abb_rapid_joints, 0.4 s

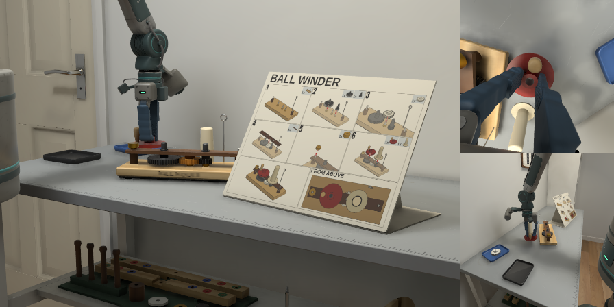R joints 12 57 96 0 28 59, 587 -116 76, -1 0 -100, 95 33 -1, 27. Torso joints 327. Base. Camera -915 -1293 367, 84 52 -18, 52 -85 -1
MoveAbsJ [11.8,56.8,96.0,-0.2,27.5,59.4], vmax, fine, tool0;
g_MoveTo 26.7;
Set_torso [327.1];
Set_base [0.0,0.0,0.0];

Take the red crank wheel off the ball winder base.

MoveAbsJ [11.0,62.7,92.8,1.3,24.1,58.9], vmax, fine, tool0;
g_MoveTo 17.0;
Set_base [0.1,0.2,0.0];
